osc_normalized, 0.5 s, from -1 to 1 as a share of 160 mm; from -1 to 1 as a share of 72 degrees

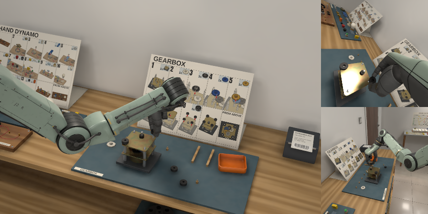R 553 -391 997, 1 1 -100, 85 52 1, 9, tips 20 36 148, 22 75 150, 8 54 76, -13 51 67. Camera -777 -712 1944, 83 19 -53, 25 -97 4

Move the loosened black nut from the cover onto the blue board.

[-0.108, -0.274, -0.110, 0.001, 0.001, -0.272, 1.00, 0.010, 0.005, 0.004, 0.000, 0.000, 0.000, 0.000, 0.000, 0.000, 0.000, 0.000, 0.000]
